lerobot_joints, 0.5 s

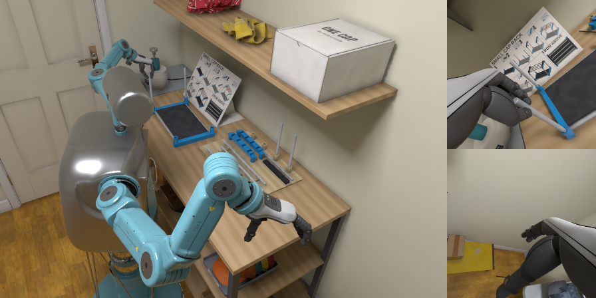R joints 120 64 -44 75 66 -115 9, 438 -515 512, 9 -1 -100, 98 -17 9, 96, tips 15 -12 123, 21 106 124, 4 106 125. L joints 95 122 -77 53 116 -69 -50, 126 815 241, 12 5 -99, -92 -38 -13, 2, tips 15 -36 124, 24 -55 125, 6 -53 125. Torso joints 308. Base. Camera 234 -960 1122, 14 77 -62, 99 -15 4
{"right_j1.pos": 119.6, "right_j2.pos": 63.6, "right_j3.pos": -44.0, "right_j4.pos": 75.3, "right_j5.pos": 66.2, "right_j6.pos": -115.3, "right_j7.pos": 8.8, "right_grip.pos": 100, "right_thumb_x.pos": 15.0, "right_thumb_y.pos": -12.0, "right_thumb_z.pos": 123.1, "right_index_x.pos": 21.2, "right_index_y.pos": 105.6, "right_index_z.pos": 124.3, "right_middle_x.pos": 4.0, "right_middle_y.pos": 106.3, "right_middle_z.pos": 125.3, "left_j1.pos": 95.4, "left_j2.pos": 121.7, "left_j3.pos": -77.1, "left_j4.pos": 53.0, "left_j5.pos": 116.4, "left_j6.pos": -69.2, "left_j7.pos": -49.8, "left_grip.pos": 2, "left_thumb_x.pos": 14.7, "left_thumb_y.pos": -36.3, "left_thumb_z.pos": 123.5, "left_index_x.pos": 23.9, "left_index_y.pos": -54.7, "left_index_z.pos": 125.5, "left_middle_x.pos": 5.7, "left_middle_y.pos": -52.5, "left_middle_z.pos": 124.6, "t1.pos": 308.4, "forward.pos": 0.0, "left.pos": 0.0, "turn_left.pos": 0.0}

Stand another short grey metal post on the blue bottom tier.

{"right_j1.pos": 119.5, "right_j2.pos": 63.6, "right_j3.pos": -44.0, "right_j4.pos": 75.3, "right_j5.pos": 66.2, "right_j6.pos": -115.3, "right_j7.pos": 8.8, "right_grip.pos": 100, "right_thumb_x.pos": 15.0, "right_thumb_y.pos": -12.0, "right_thumb_z.pos": 123.1, "right_index_x.pos": 21.2, "right_index_y.pos": 105.6, "right_index_z.pos": 124.3, "right_middle_x.pos": 4.0, "right_middle_y.pos": 106.3, "right_middle_z.pos": 125.3, "left_j1.pos": 97.8, "left_j2.pos": 122.1, "left_j3.pos": -80.5, "left_j4.pos": 53.9, "left_j5.pos": 116.5, "left_j6.pos": -67.5, "left_j7.pos": -50.5, "left_grip.pos": 0, "left_thumb_x.pos": 14.7, "left_thumb_y.pos": -40.3, "left_thumb_z.pos": 122.5, "left_index_x.pos": 22.9, "left_index_y.pos": -51.7, "left_index_z.pos": 124.5, "left_middle_x.pos": 5.7, "left_middle_y.pos": -51.5, "left_middle_z.pos": 124.6, "t1.pos": 308.4, "forward.pos": -0.3, "left.pos": 0.0, "turn_left.pos": 0.0}
